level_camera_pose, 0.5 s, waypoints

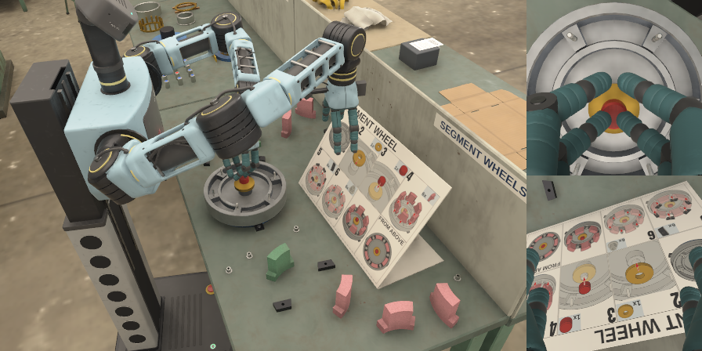R 134 618 859, 0 100 0, -11 0 99, 112, tips 19 -66 131, 19 66 131, -19 66 131, -19 -66 131. L -123 793 936, -22 94 -26, -76 0 65, 4, tips 18 10 131, 19 -10 131, -19 -10 131, -19 10 131. Base. Camera 919, -5 65 76, 100 7 0
R533654465500600500489500599112t500500500i500500500m500500500r500500500 L469698484478594474424500565004t500500500i500500500m500500500r500500500 B500500500

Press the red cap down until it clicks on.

L469702484
